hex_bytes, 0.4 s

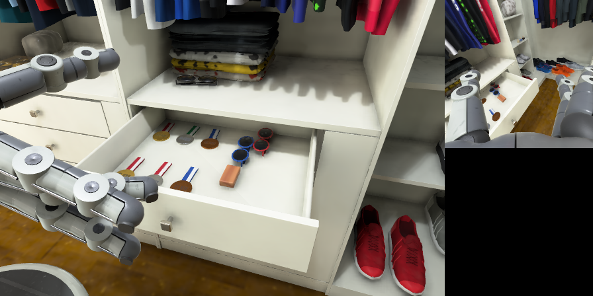R -110 128 245, 89 15 43, 36 32 -87, 152, tips 0 -93 176, 30 124 158, 0 90 178, -30 124 158. Camera 478, -1 57 82, 100 2 0

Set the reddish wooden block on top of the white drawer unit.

6CE74295A75564AAE92818008CB7FA8008008008007247FA800800800
